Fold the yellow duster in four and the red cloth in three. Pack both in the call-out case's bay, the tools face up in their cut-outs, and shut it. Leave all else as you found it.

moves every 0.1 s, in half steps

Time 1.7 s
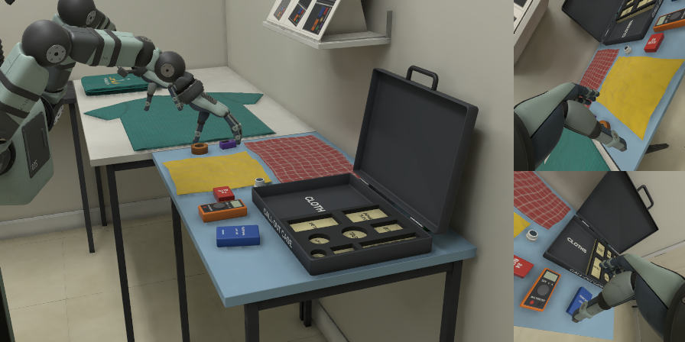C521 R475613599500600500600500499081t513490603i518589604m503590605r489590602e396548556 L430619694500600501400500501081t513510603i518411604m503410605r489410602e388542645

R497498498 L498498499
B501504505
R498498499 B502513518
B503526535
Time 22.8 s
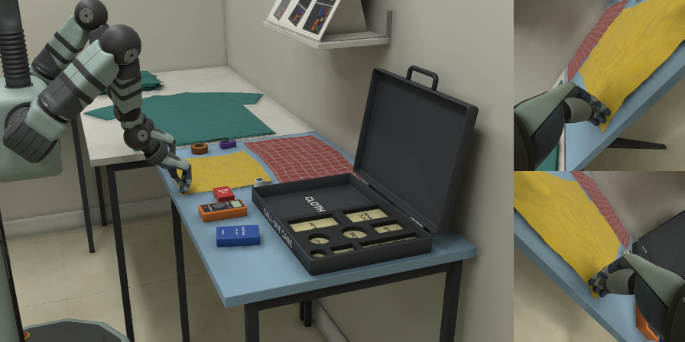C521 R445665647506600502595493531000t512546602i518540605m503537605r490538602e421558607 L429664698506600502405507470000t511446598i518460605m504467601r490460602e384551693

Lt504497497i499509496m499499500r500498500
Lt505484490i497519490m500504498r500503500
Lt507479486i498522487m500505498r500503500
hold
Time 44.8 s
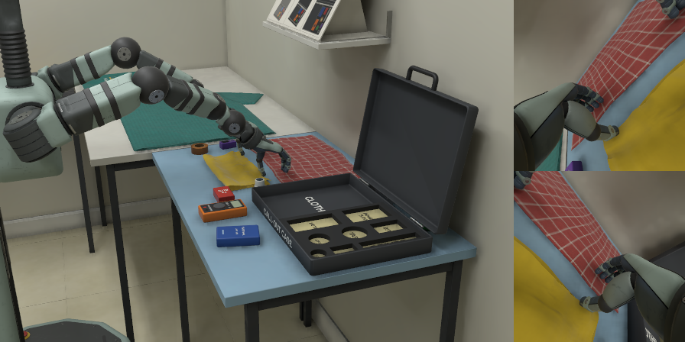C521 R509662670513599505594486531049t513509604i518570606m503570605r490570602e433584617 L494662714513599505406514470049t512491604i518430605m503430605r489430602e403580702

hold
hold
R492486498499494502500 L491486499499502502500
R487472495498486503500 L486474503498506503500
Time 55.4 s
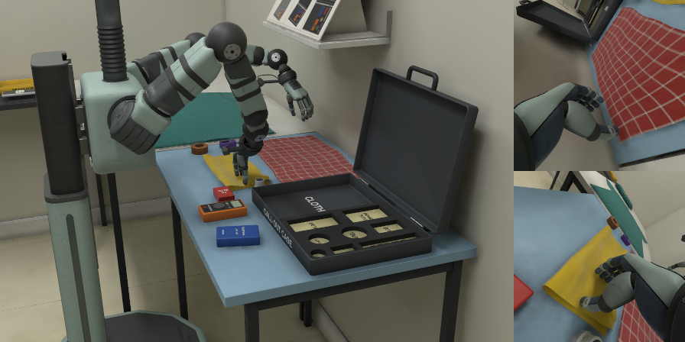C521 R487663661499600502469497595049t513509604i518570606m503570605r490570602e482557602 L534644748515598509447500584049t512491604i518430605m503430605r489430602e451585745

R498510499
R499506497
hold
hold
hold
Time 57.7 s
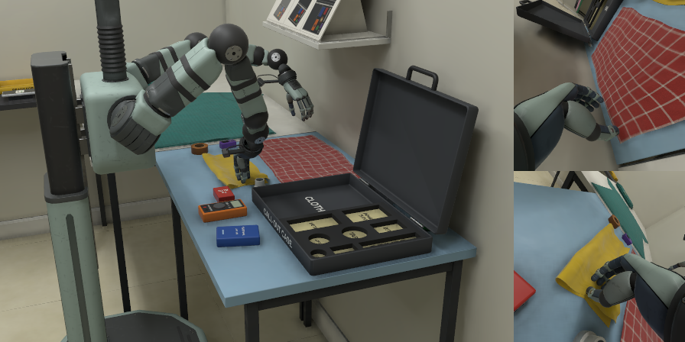C521 R487664661499600502469497595012t513527603i518550604m503553605r490549602e483558602 L534644748515598509447500584049t512491604i518430605m503430605r489430602e451585745

R498494499497500501500
R498490499496500500500t500498501
R498486499497500498500t500498501i500500501r500499500
R497488498497500498500t500497501i500505501m500504501r500505499
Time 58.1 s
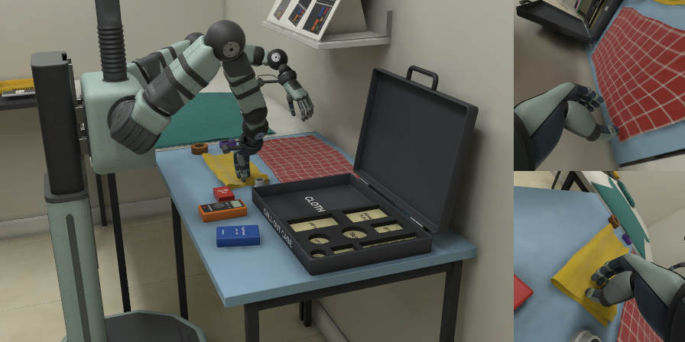C521 R487662661500600500469500595016t513524604i518552605m503553605r490547602e481556603 L534644748515598509447500584049t512491604i518430605m503430605r489430602e451585745

hold
Rr500506500
R500500500i500502500r500506501
hold
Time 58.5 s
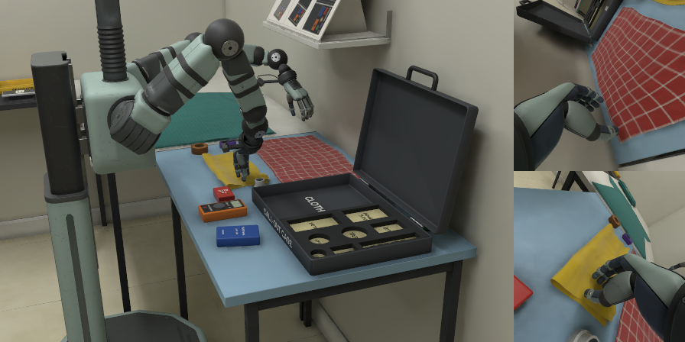C521 R487662661500600499469501595021t513522605i518556605m503556605r490555602e480556603 L534644748515598509447500584049t512491604i518430605m503430605r489430602e451585745

Rt500498500i500503500m500502500r500505500
R497498501t500494500i500506500m500506500r500507500
R496500502t500491500i500509500m500509500r500509500
R496500502t500489500i500510500m500511500r500510500
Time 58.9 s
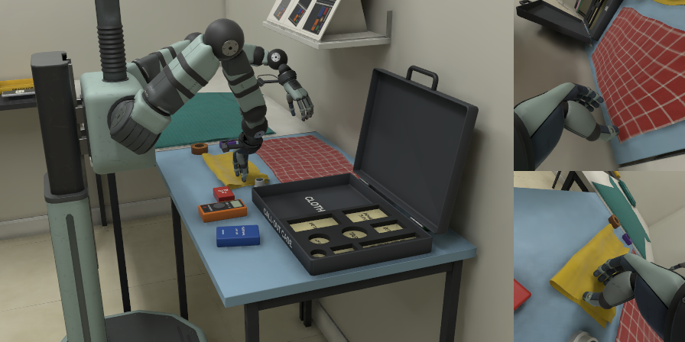C521 R486662661500600499469501595035t513516605i518564605m503563606r490564602e480556604 L534644748515598509447500584049t512491604i518430605m503430605r489430602e451585745

R497500505t500490500i500509500m500510500r500509500
R497498505m500506500
R497498505
R497500505
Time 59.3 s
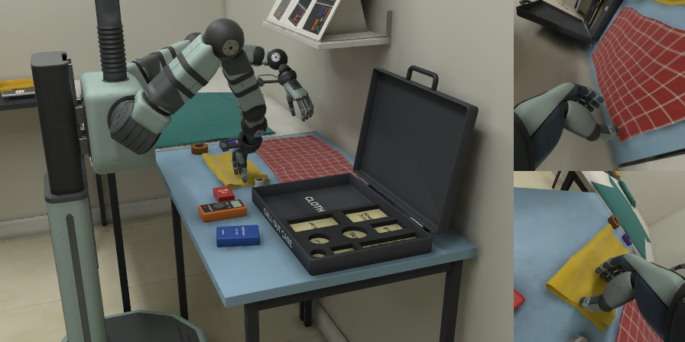C521 R486662663500600499469501595050t513508605i518571605m503571606r490571602e480556605 L534644748515598509447500584049t512491604i518430605m503430605r489430602e451585745

R497500505
R496500502
R497500501
R497500501
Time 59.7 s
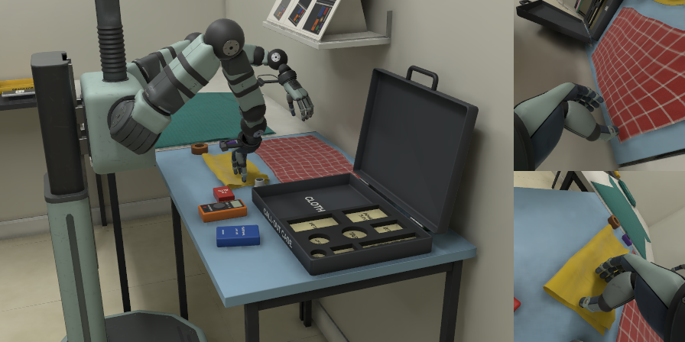C521 R486662664500600499469501595051t513508605i518571605m503571606r490571602e480556605 L534644748515598509447500584049t512491604i518430605m503430605r489430602e451585745

hold
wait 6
R498500499
R498502499
R498506499
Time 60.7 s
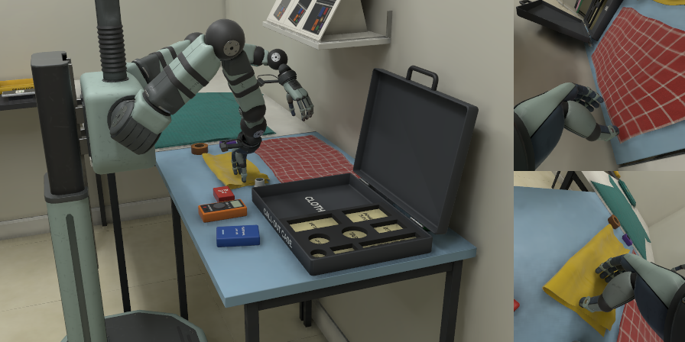C521 R486663664500600499469501595051t513508605i518571605m503571606r490571602e481556606 L534644748515598509447500584049t512491604i518430605m503430605r489430602e451585745

R498508499
R498508499
R498506499
R499504497
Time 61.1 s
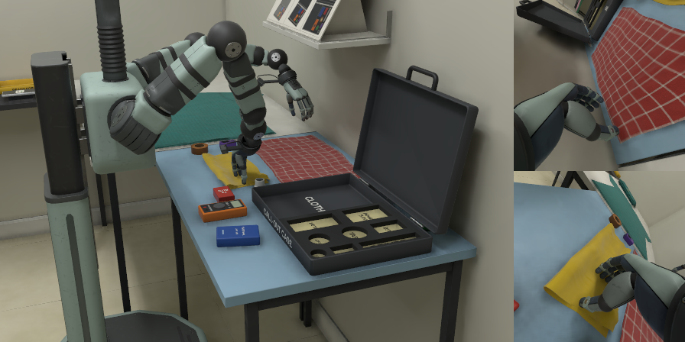C521 R486664664500600499469501595051t513507605i518571605m503571605r490571602e482557606 L534644748515598509447500584049t512491604i518430605m503430605r489430602e451585745

R499506497
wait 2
Rt500504500i500497500m500497500r500497500
Rt500508500i500493500m500493500r500493500
Rt500511500i500490500m500490500r500490500
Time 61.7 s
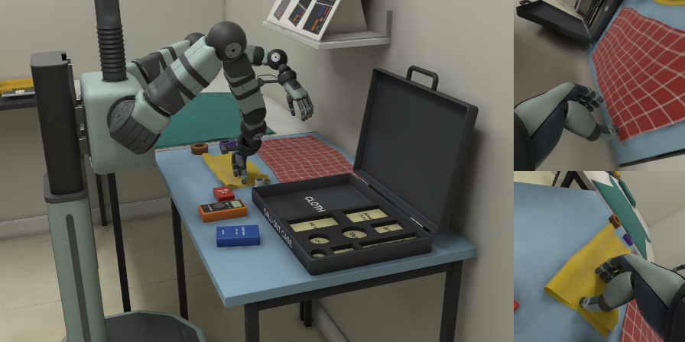C521 R486664664500600500469500595047t513509605i518568605m503568605r490568602e482558606 L534644748515598509447500584049t512491604i518430605m503430605r489430602e451585745

Rt500512500i500488500m500488500r500489500
Rt500511500i500495500m500495500r500495500
Rt500504500i500495500m500495500r500496500
Rt500505500
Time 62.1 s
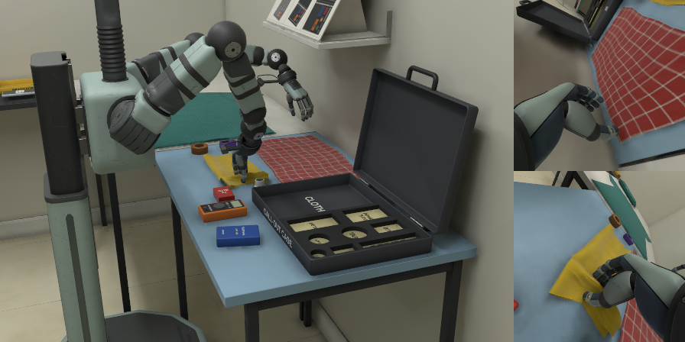C521 R486664664500600499469501595029t512518605i518559605m503559605r490559602e482557606 L534644748515598509447500584049t512491604i518430605m503430605r489430602e451585745

Rt501503499m500499500r500496500
Rt501509498i500495499m500498499r500494500
Rt501512497i500493498m500497499
R498506496
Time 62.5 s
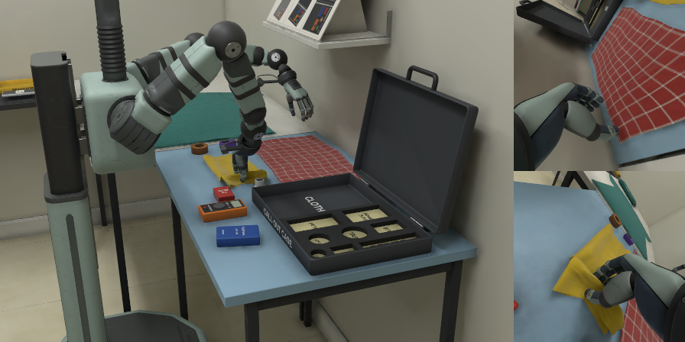C521 R486665664500600499469501595018t513525603i518554605m503556604r490553602e482558607 L534644748515598509447500584049t512491604i518430605m503430605r489430602e451585745

Rr500498500
Rm500499500
R498504496t500501500i500499500r500498500
Rt500500501m500500501
Rt500498501i500500501
R498506496r500499500
Rt500497501r500498500
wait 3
Rt500497501
R499508495
Ri500501501
hold
hold
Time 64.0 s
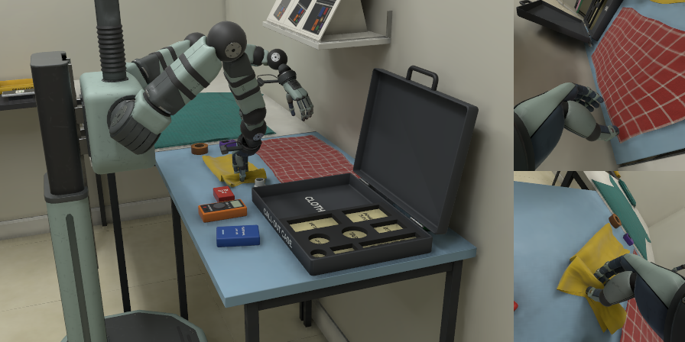C521 R486665664500600500469500595013t513527604i518551605m503553605r490549603e482558606 L534644748515598509447500584049t512491604i518430605m503430605r489430602e451585745

Rt500502500i500499500m500499500r500499500
Rt501508498i500496499m500497500
Rt501514496i500492497m500495499
Rt501514495r500498499
Ri499492498m500496499
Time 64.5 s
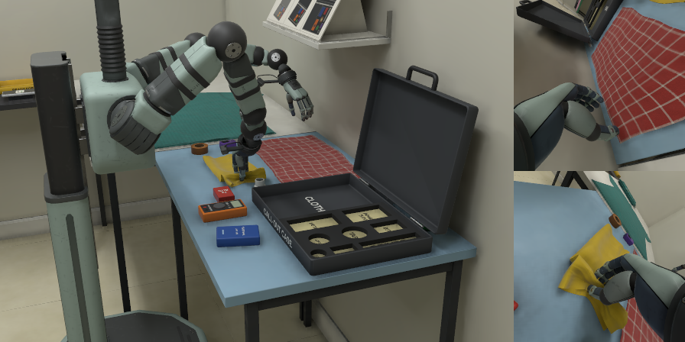C521 R486665664500600500469500595007t513531603i518550605m503550604r490548602e482558606 L534644748515598509447500584049t512491604i518430605m503430605r489430602e451585745

R498506496
Ri499492497
Rt502508498i500492497r500498500
Rm501497499
hold
R498504496m500496499r500498500
Rt501508497i499492497
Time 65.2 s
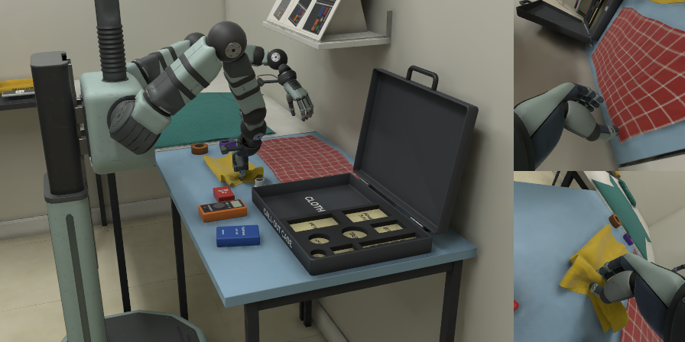C521 R486665664500600499469501595001t513535601i518548605m503549605r490546603e482558606 L534644748515598509447500584049t512491604i518430605m503430605r489430602e451585745

hold
hold
R499504497
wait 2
R499502497i500491497
hold
Rt502508497
Rm501496498r500498500
hold
Rt501509497
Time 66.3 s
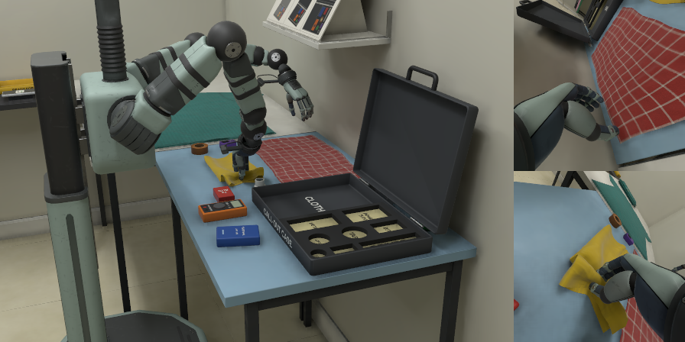C521 R486664664500600499469501595000t513535602i518548605m504549605r489545603e482557606 L534644748515598509447500584049t512491604i518430605m503430605r489430602e451585745

Rr500499499
R497500498
R497492498
R498484499502500501500r500499500
R497474501
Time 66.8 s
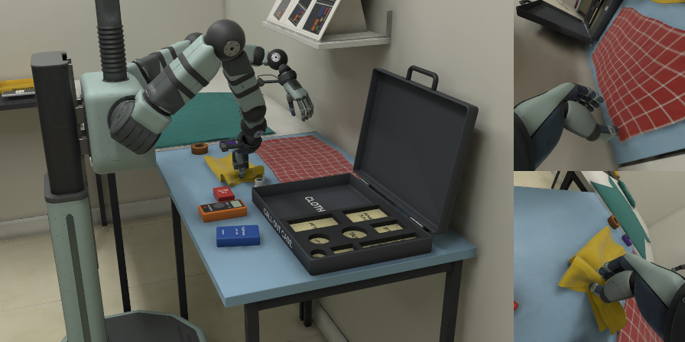C521 R486662664500600500469500595000t513535602i518548605m504549605r489545602e481556606 L534644748515598509447500584049t512491604i518430605m503430605r489430602e451585745

R495470504
R495470509
R495472513498500499500
R495474516497500498500
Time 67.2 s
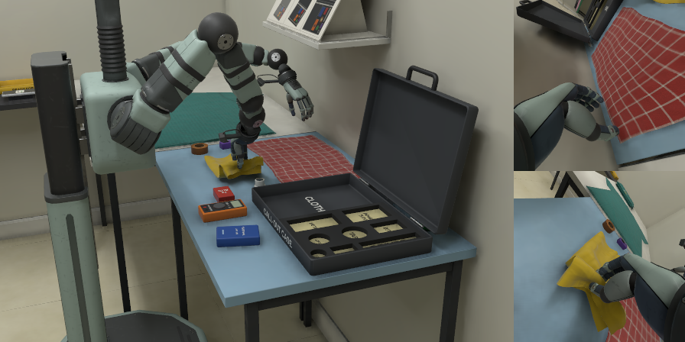C521 R485656667500600499469501595000t513536602i518548605m504549605r489544603e477552605 L534644748515598509447500584049t512491604i518430605m503430605r489430602e451585745

R493476519495500497500
R491478523494500499500
R490482524494502499500
R489486526492502498500
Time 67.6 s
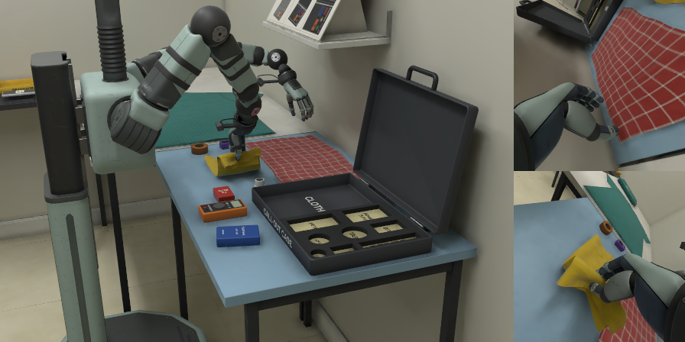C521 R483652672502600494470506595000t513535602i518548605m504549605r489544603e473549609 L534644748515598509447500584049t512491604i518430605m503430605r489430602e451585745

R491488527492500498500
R491488527493498496500
R490490529493500496500
R488494528492500498500
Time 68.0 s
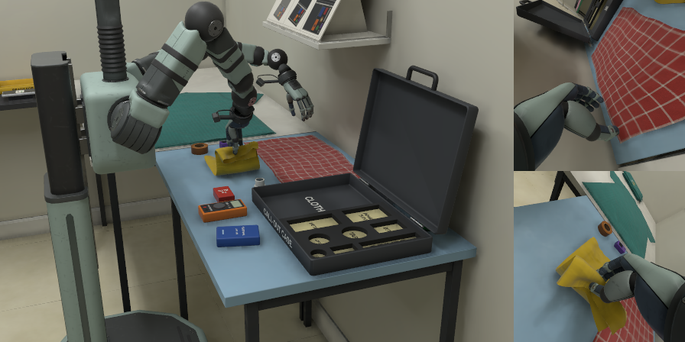C521 R481650678504599488470513594000t513535602i518548605m504549605r489544603e469547616 L534644748515598509447500584049t512491604i518430605m503430605r489430602e451585745

R488496528492500498500
R490498529490500497500
R490500529490500497500
R489506526490500497500
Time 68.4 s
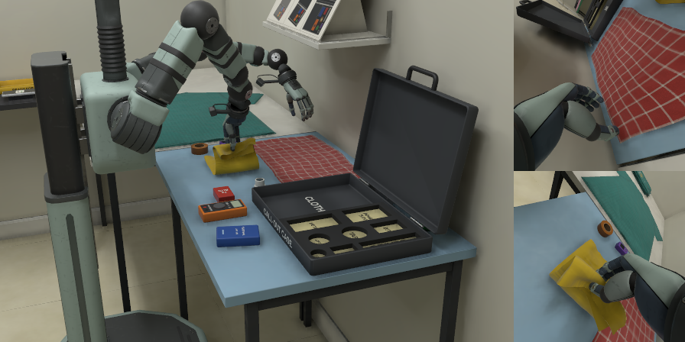C521 R479650685506598480470521593000t513535602i518548605m504549605r489544602e465548624 L534644748515598509447500584049t512491604i518430605m503430605r489430602e451585745

R490510524490500497500
R492512521492500498500
R494510515495500497500
R495506509497500498500i499491497
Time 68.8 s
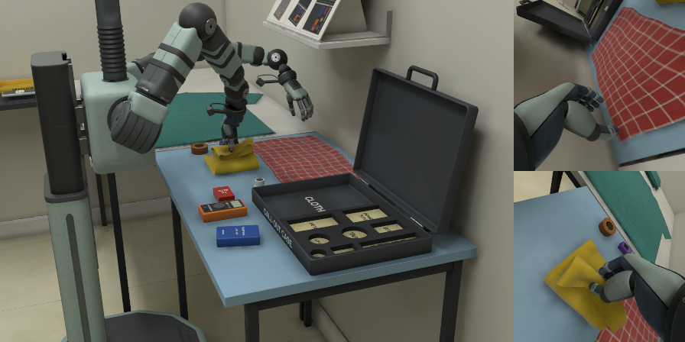C521 R478652689508596475470527592000t513535602i518548605m504549605r489544602e463550631 L534644748515598509446500584049t512491604i518430605m503430605r489430602e451585745

R497504505498500499500
hold
Rm500495499r500499500
hold
Rt501510496
Ri499490497
hold
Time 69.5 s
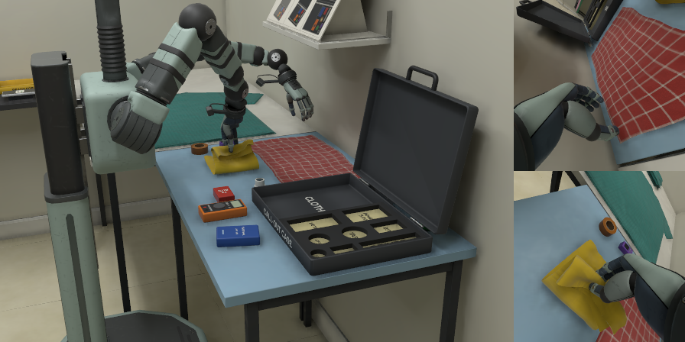C521 R477653690508596474470527592000t513535602i518547605m504548605r489543603e463550632 L534644748515598509447500585049t512491604i518430605m503430605r489430602e451585745

R499498495t501511496m500495498r500499500
hold
Rt502512496i499490496
Rr500499499
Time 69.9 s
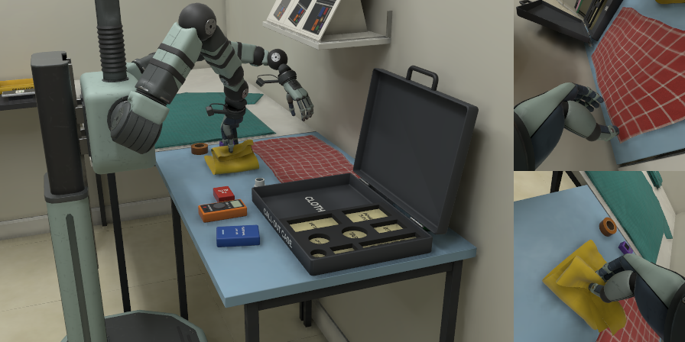C521 R477653689508596474470527592000t513535603i518547606m504547605r489543603e463550632 L534644748515598509447500584049t512491604i518430605m503430605r489430602e451585745

Rm500495498
Rt501513495r500499500
hold
Rr500499500
Ri499489496
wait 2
Rm500494498
